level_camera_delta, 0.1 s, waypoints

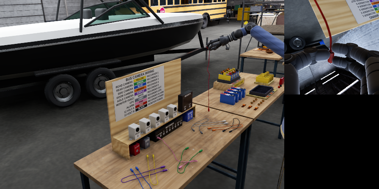R 541 379 2065, -88 43 21, -41 -47 -78, 3, tips 0 -15 159, 15 9 159, -15 12 161. Base. Camera 1012, -2 35 94, 100 5 0

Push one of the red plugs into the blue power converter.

R530500550503502499497t500514491i500490494m500487494 B500500500
